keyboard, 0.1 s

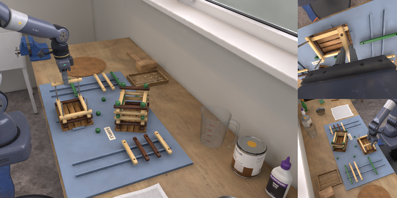R -368 636 1161, 1 100 1, -41 0 91, 15. Base. Camera 794, 1 53 85, 100 -2 0

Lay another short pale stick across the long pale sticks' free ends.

> f10 w1 x15
